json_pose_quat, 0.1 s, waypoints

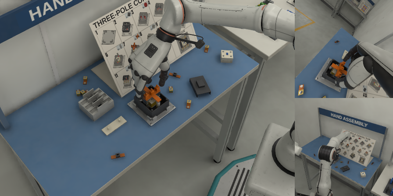R 595 86 101, -1 0 -100, 36 93 0, 50, tips 21 18 177, 22 115 178, 9 62 104, -14 58 89, -30 55 82. Base. Camera 230 835 1115, 28 -55 -79, -89 -45 0
{"arm": {"position": [0.595, 0.086, 0.101], "rotation": [0.003, -0.185, -0.983, 0.000], "gripper": 0.050, "thumb": [0.021, 0.018, 0.177], "index": [0.022, 0.115, 0.178], "middle": [0.009, 0.062, 0.104], "ring": [-0.014, 0.058, 0.089], "little": [-0.030, 0.055, 0.082]}, "base": [0.000, 0.000, 0.000]}

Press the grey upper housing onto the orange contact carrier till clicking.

{"arm": {"position": [0.594, 0.086, 0.133], "rotation": [0.006, -0.190, -0.982, -0.003], "thumb": [0.021, 0.017, 0.177], "index": [0.022, 0.116, 0.178], "middle": [0.009, 0.062, 0.106], "ring": [-0.014, 0.058, 0.093], "little": [-0.030, 0.056, 0.084]}}
